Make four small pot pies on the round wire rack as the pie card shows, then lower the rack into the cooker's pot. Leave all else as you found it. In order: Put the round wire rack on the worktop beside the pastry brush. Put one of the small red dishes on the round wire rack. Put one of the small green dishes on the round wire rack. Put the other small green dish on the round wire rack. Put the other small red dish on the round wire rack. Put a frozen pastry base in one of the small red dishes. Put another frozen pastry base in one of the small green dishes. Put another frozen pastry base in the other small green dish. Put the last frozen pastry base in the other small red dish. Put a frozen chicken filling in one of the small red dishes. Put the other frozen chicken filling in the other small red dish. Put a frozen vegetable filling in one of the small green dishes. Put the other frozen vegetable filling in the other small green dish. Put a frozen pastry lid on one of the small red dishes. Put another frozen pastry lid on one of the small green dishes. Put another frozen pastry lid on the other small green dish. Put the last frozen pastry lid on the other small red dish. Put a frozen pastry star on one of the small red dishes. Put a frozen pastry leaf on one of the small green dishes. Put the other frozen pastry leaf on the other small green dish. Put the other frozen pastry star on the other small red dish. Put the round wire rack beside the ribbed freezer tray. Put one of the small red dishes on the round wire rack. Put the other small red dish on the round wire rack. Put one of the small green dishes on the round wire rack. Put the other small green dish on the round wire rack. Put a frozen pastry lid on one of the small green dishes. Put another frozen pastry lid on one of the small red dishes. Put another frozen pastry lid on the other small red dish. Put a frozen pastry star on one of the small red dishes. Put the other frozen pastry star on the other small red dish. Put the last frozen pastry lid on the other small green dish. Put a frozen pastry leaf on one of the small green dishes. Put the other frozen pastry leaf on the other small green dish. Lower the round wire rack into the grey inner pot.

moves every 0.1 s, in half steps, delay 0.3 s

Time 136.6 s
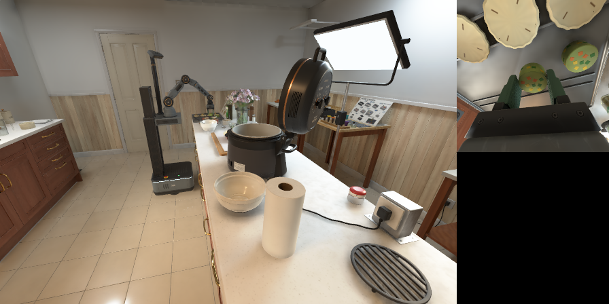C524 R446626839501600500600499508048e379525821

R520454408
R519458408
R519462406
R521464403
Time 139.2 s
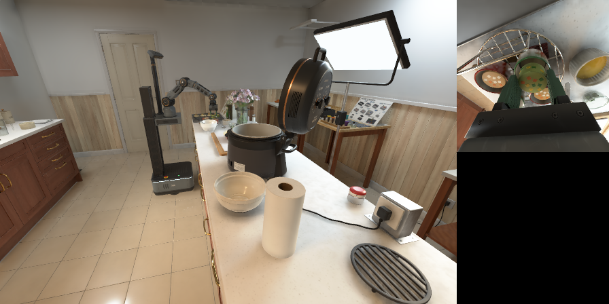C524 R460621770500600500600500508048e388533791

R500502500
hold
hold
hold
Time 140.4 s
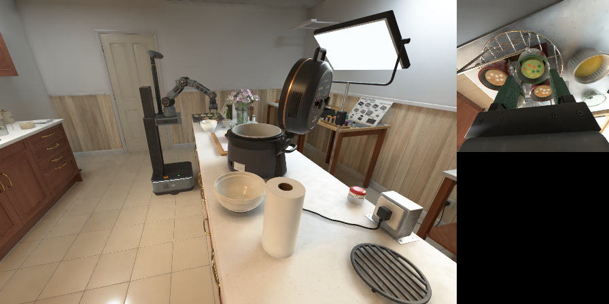C524 R461613773500600500600500508057e384529794

R509522606
R509528604
R509532604
R507532604
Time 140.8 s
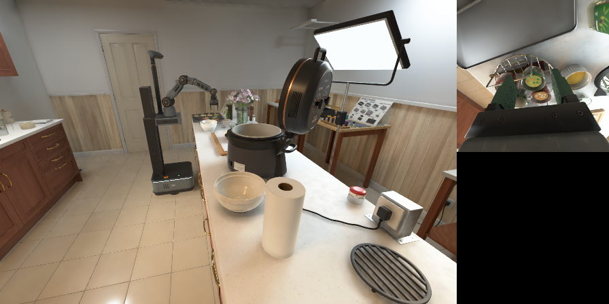C524 R462610793500600500600500508063e384528803

R509530606
R509530604
R509530604500498500500
R506530600
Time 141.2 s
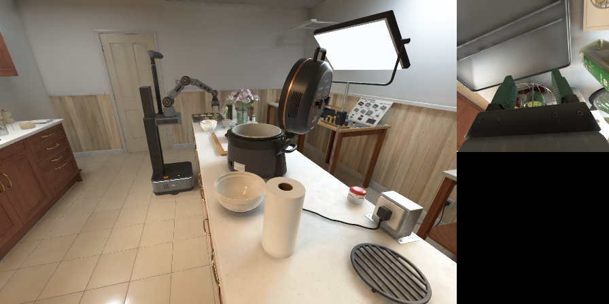C524 R464616815500600500600500508063e388531812

R507528594
R507522578502500500500
R505518558
R501510532
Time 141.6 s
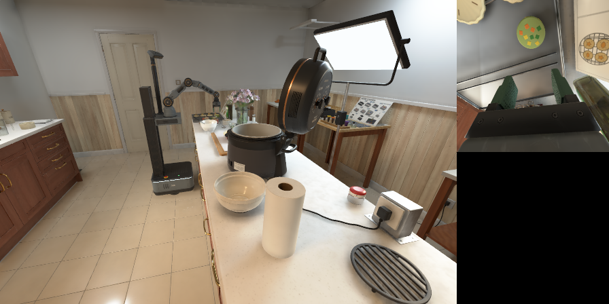C524 R466623836500600499600500508063e391537822

hold
R500498500
hold
R502502500
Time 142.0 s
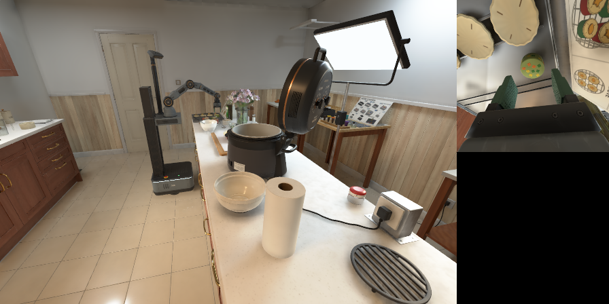C524 R467626847500600500600500508063e392540826

R500516500
R500532498
R500538500
R500536500
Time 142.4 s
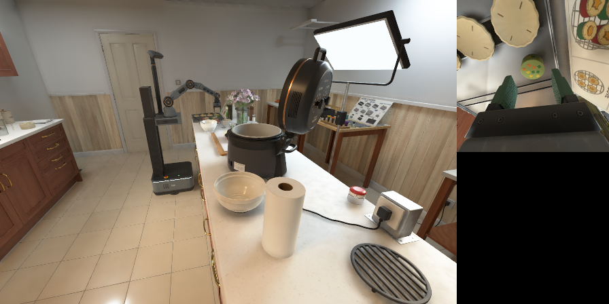C524 R467626847500600500600500508063e393540826

R500526500
R500518500
R500508500
hold
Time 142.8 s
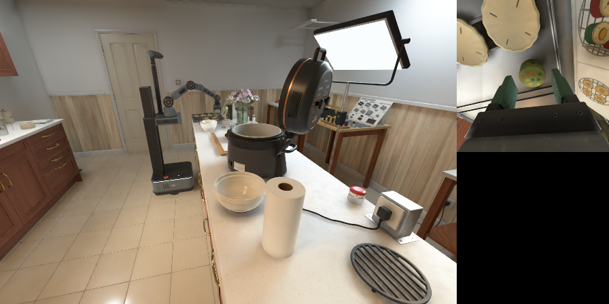C524 R467634847500600500600500508063e395544827

hold
R500500500500500500483
hold
hold
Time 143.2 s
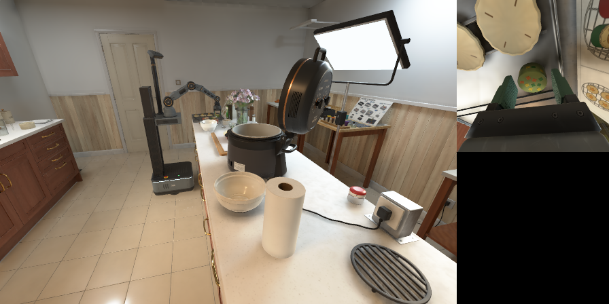C524 R467635847500600500600500508063e395544827

hold
hold
hold
R500496500
R500478498
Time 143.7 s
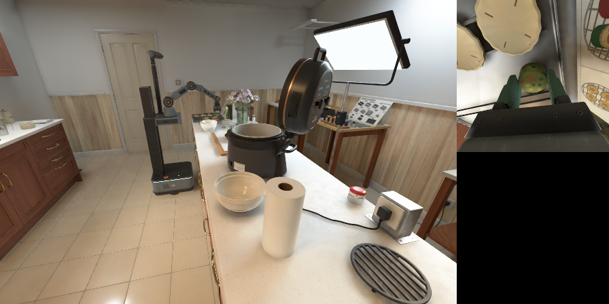C524 R467635847500600500600500508048e395544827

R499456496
R495432485
R491420471
R488418449
R485426430
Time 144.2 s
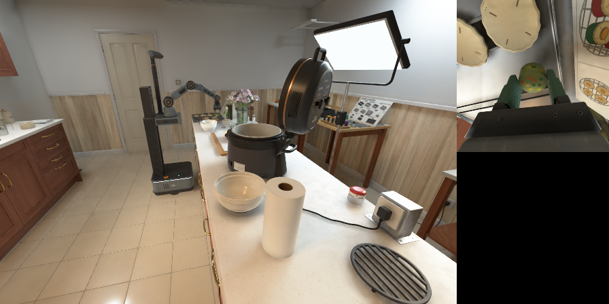C524 R467629846500600500600500508048e393540825

R480440412
R478454404
R478466400
R477476396
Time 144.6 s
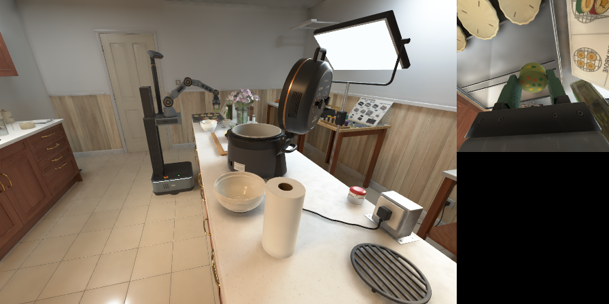C524 R464613834500600500600500508048e385529818

R475482393
R475486395
R477490394
R477494394
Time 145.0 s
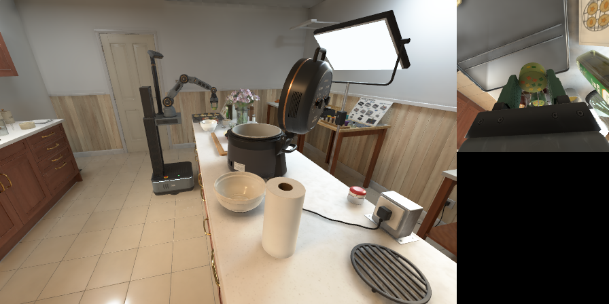C524 R459606813500600500600500508048e379523809

R476498392
R475500393
R475502395
R475504395498502500500
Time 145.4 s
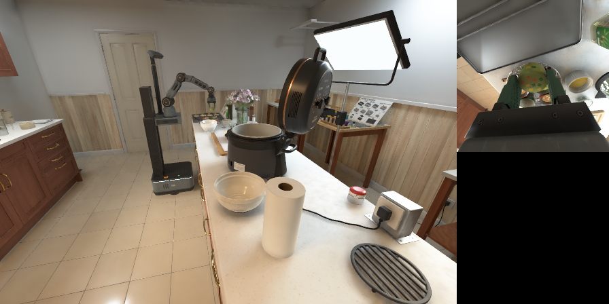C524 R453604790500600501600500508048e376521800

R477510394
R477518396
R478532404
R483542418
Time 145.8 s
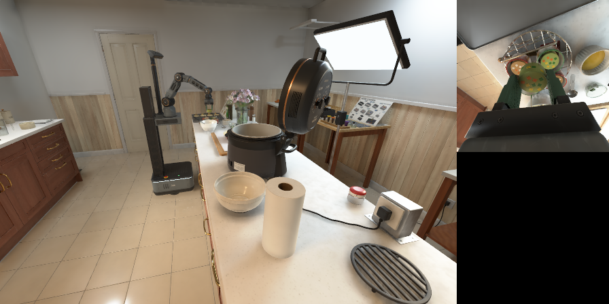C524 R448605768500600500600500508048e374521792

R489548445
R494546473
R499530492
hold
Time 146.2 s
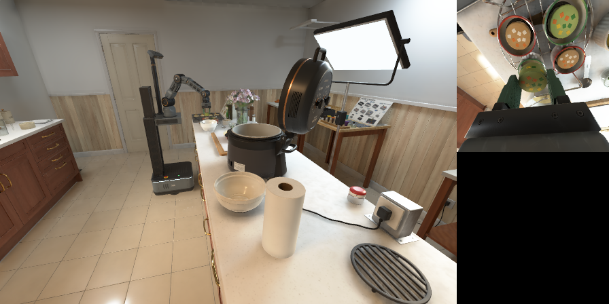C524 R443612749500600500600500508048e376525784

R500500500
hold
hold
R500506500
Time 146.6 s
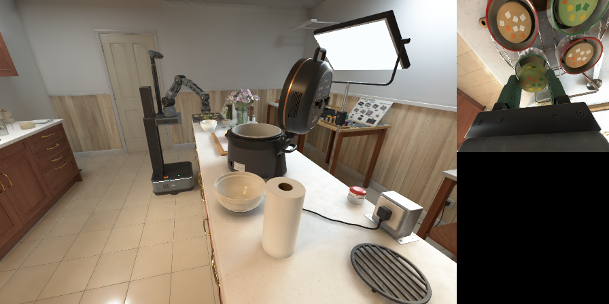C524 R443618747500600500600500508048e377527783

R500514500
R500524500
R500526502
R500522502
R500514500500500500509
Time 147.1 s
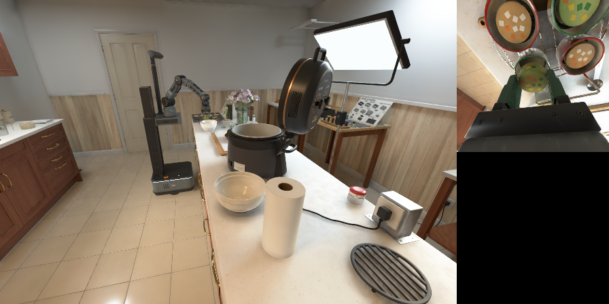C524 R443620747500600500600500508048e378528782

R500508500
hold
hold
hold
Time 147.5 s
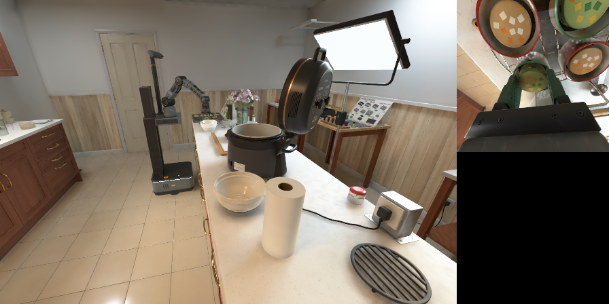C524 R443624747500600500600500508048e379529782

hold
hold
hold
hold
hold
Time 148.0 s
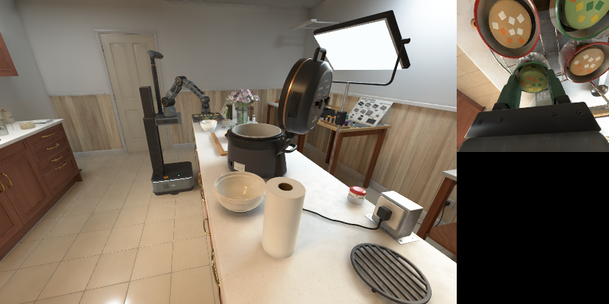C524 R443624747500600500600500508050e379529782

R500496500
R498474502
R498450511500504500500
R492438536500512500500
R486440565500520500530
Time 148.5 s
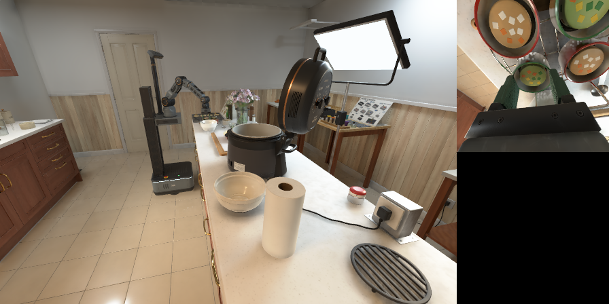C524 R443623747500600500600500508057e379528782

R480456588502526500500
R478472601502530500500
R479488607500532502500
R479496609500532502500
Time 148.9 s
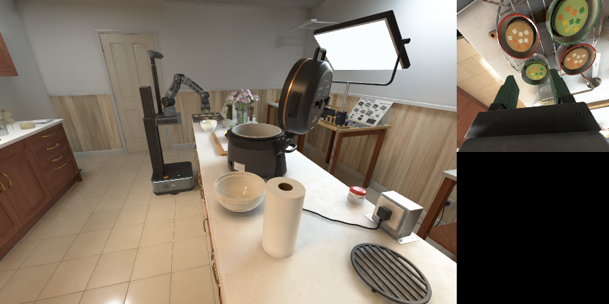C524 R441611757500600500600500497058e372520790

R477502609502532500500
R477506607502532500500
R477510607500532502500
R477514609500532502500
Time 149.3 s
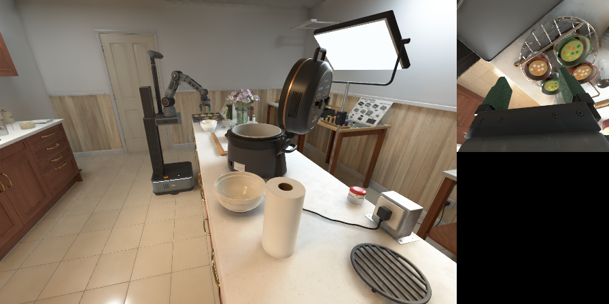C524 R436608779500600500597500474087e365514799

R477514609502532500500
R477516607502532500500
R479518607502532500500
R479520607502532500500
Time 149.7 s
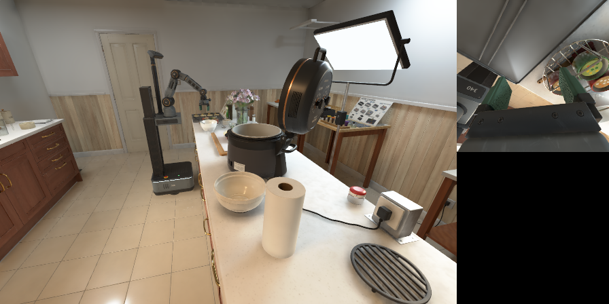C524 R432611802500600499588500452087e361512807

R479520607502532502500
R479522607500532502500
R479528607500532500500
R478532605502530500500
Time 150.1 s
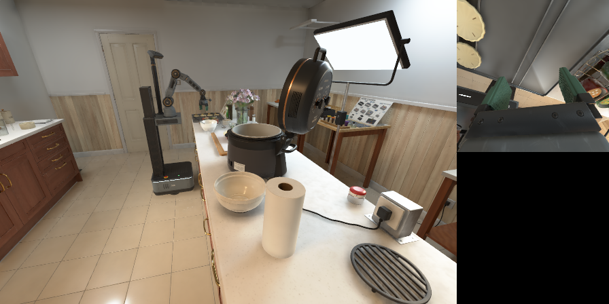C524 R427614824501600500574499433087e361512814

R479536599502528500500
R482542588502526500500
R489548567502520500500
R493548542502512500500
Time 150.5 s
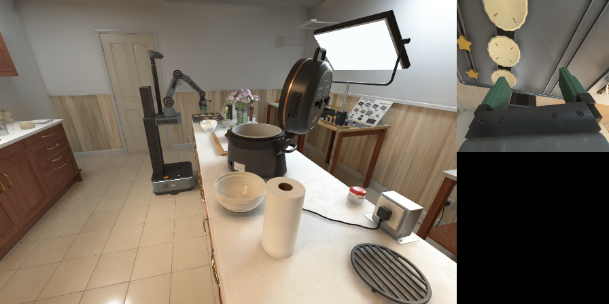C524 R422620846500600500557500418087e363515823

R497530519
R499510506500502500500
hold
hold
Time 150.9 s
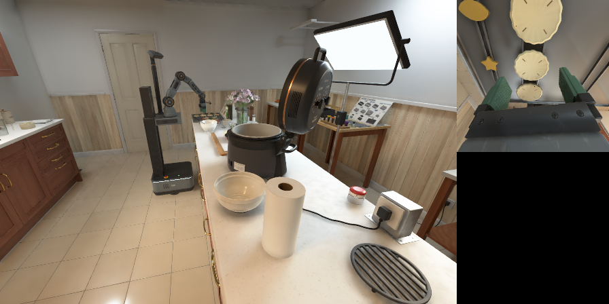C524 R420629858500600500547500412087e368519829

R506516499
R508532499
R508540499
R504536499
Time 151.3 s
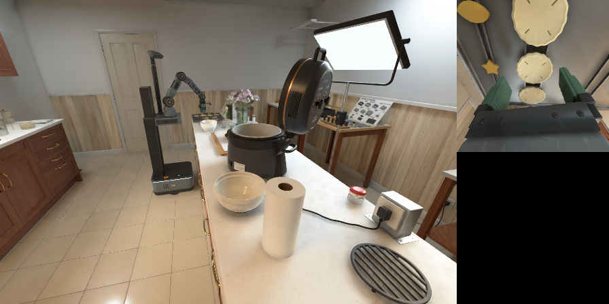C524 R420630859500600500546500411087e369520830

R500526500
R500518500
hold
hold
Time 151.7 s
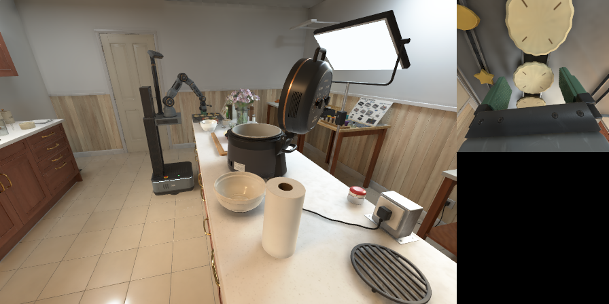C524 R421638858500600500546500411087e373523832

hold
R500500500502500502471
hold
R500500500500500500500
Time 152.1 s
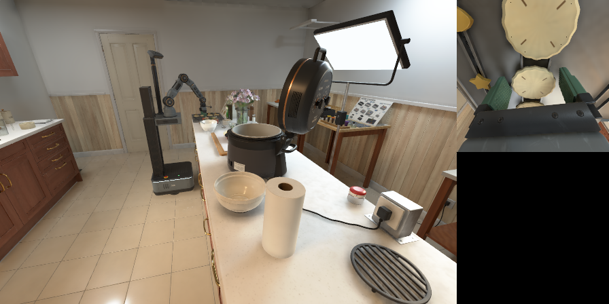C524 R421639858500600500546500411087e374524832

hold
R500500500
hold
R500490498
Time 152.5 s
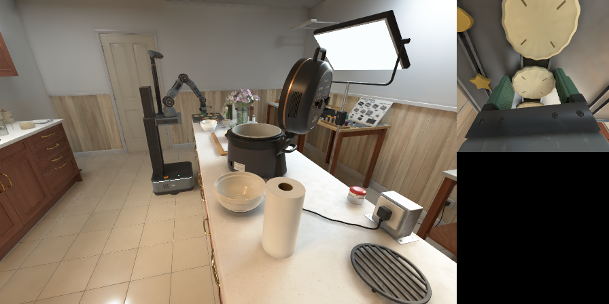C524 R421639859500600500546500411071e374524832

R502470498
R506450485500496500500
R515440465500492500500
R525440441500488500500
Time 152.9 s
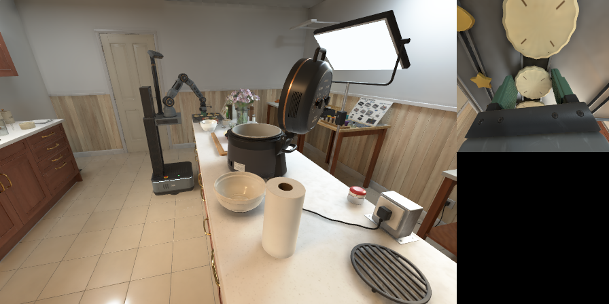C524 R421637858500600500546500411061e372522831

R532446424500484500500
R535454413500482500500
R538462411498480500500
R540468408498478500500
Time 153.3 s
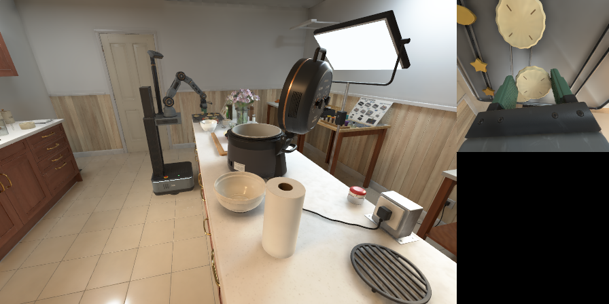C524 R426624847500600501554501416060e368517823

R540472406500478500500
R539474405500480500500
R541476404498480498500
R541480404498480500500
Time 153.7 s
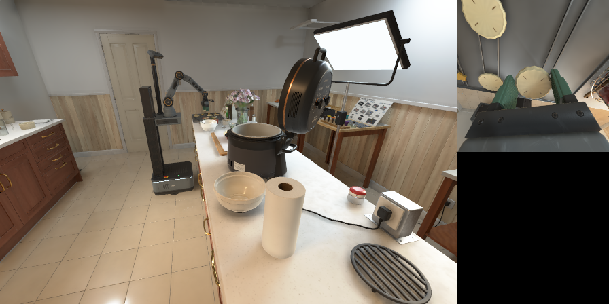C524 R434617828500600501566501425060e367516815

R539482405498480500500
R539482405500478500500
R541482404500478498500
R541484404498480498500
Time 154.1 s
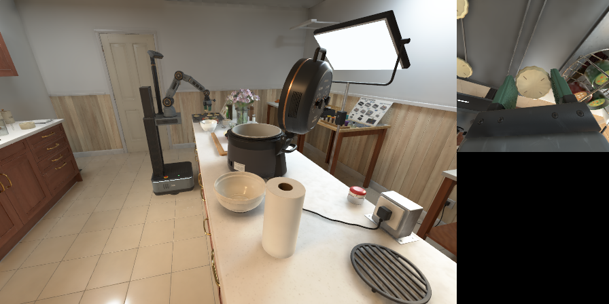C524 R442612808500600501576501435060e370517808

R541486404498480500500
R541488404500478500500
R541492404500478500500
R541496404498480498500
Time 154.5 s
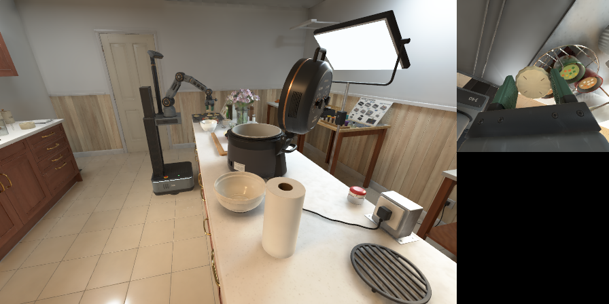C524 R451609787500600500585501448060e376521800

R541500404498480498500
R538510409500480500500
R537524413500480500500
R528536435500486498500
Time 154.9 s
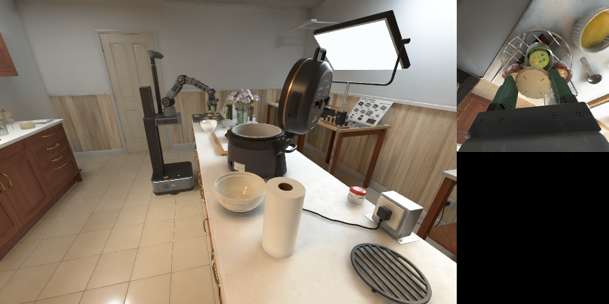C524 R459608767500600500593500462060e383529791

R516544463500492498500
R508536485
R503518495
hold
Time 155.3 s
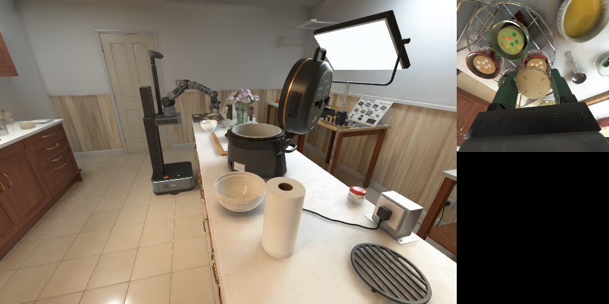C524 R465615753500600501596500472060e390539784

R500500502498500500500
R500500502
hold
R500506500
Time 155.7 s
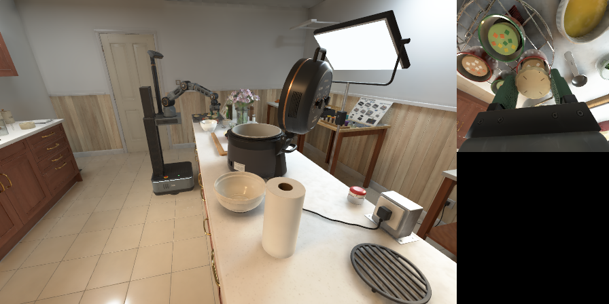C524 R465617752500600500596500473060e391541783

R500516500
R502526500
R502530500
R502526500
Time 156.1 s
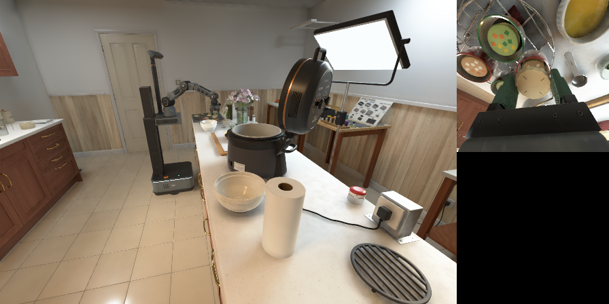C524 R465619752500600500596500473060e391541783

R500518500
R498510500500500500517
R500504500
hold
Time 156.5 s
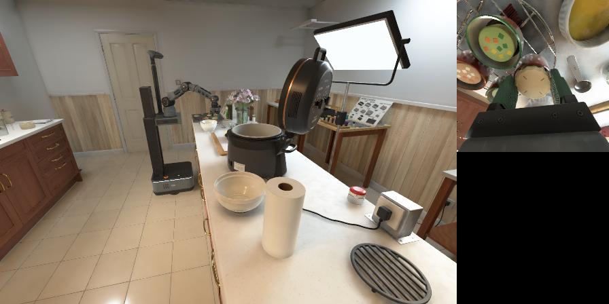C524 R466624752500600500596500473060e392543783

hold
hold
hold
R498486502
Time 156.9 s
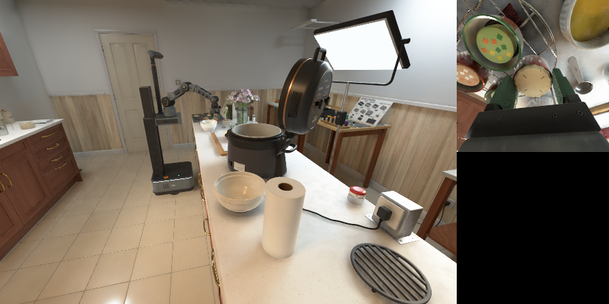C524 R466624752500600500596500473075e393544783

R499462504
R495440519500504500500
R489430542500510500500
R483438570500516500510
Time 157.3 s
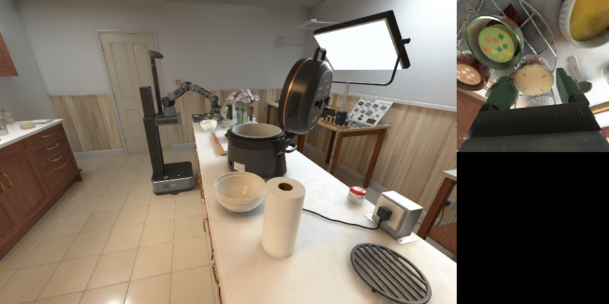C524 R466621753500600500596500473077e392542783

R480456590500522500500
R478478603500526500500
R476492605502526502500
R475500607502526502500
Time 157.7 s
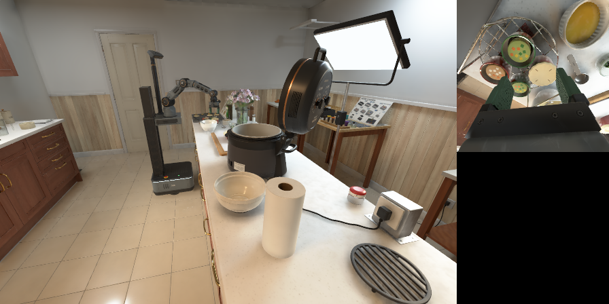C524 R463608766500600500593500462079e386531791

R477506607500526500500
R477512607500526500500
R477516605502526502500
R476518605502526502500
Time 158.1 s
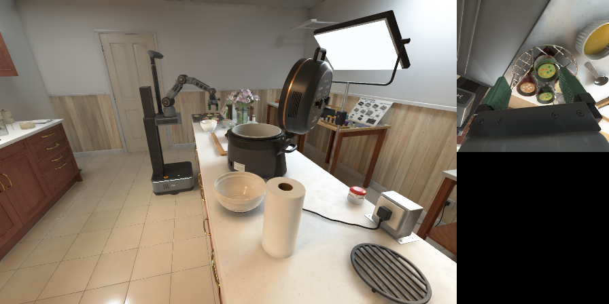C524 R458608788500600500583500445087e380524801

R476520605500526500500
R477522605500526500500
R477524605502526500500
R476524605502526500500
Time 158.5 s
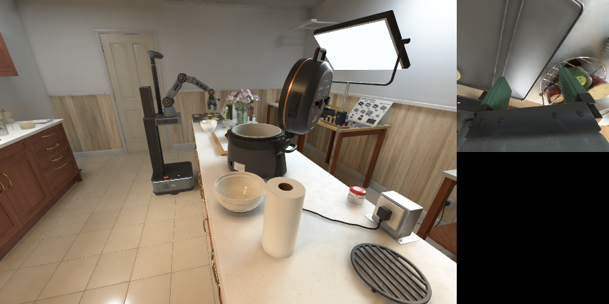C524 R453612811500600500571500430087e378522809

R476524603500524500500
R476528603500524502500
R478530603502526502500
R480532601502524500500
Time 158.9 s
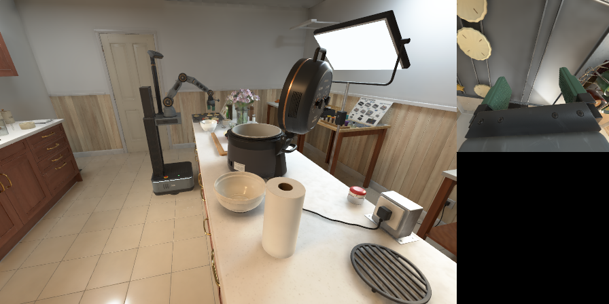C524 R448617833500600500557500418087e377522818

R479534595500522500500
R481538580500520500500
R487540559502516500500
R494532535502508500500
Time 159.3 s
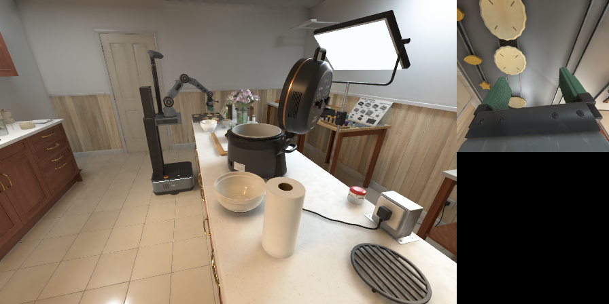C524 R443624854500600500541500409087e378526828

hold
R498502502
hold
hold
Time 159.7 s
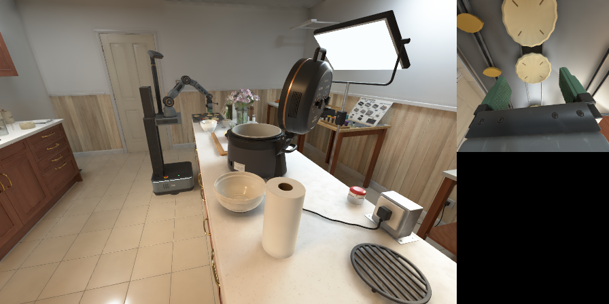C524 R442630863500600500535500406087e380529833

R502516498
R500532498
R500540498
R500536498
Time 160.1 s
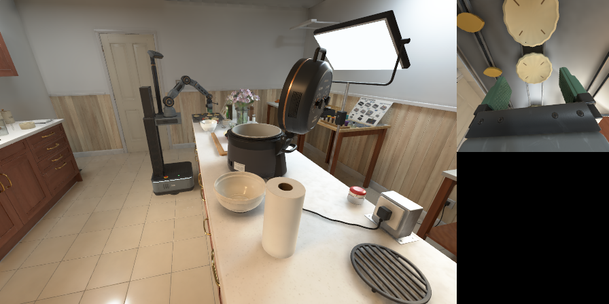C524 R441631863500600500535500406087e381530833

R500528498
R500518500
hold
R500502500
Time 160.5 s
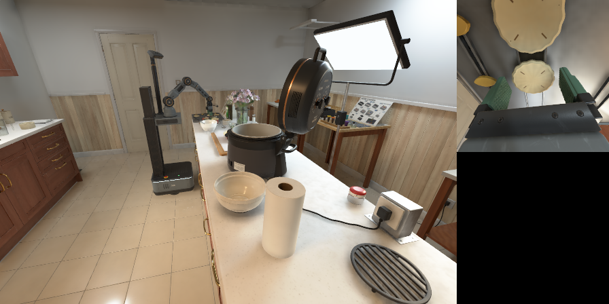C524 R441638862500600500535500406087e383533834

R500500500500502500471
hold
R500500500500500500500
hold
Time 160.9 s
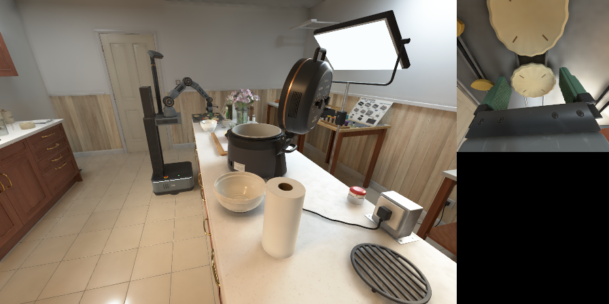C524 R441639863500600500534500406087e384533834

hold
hold
hold
hold
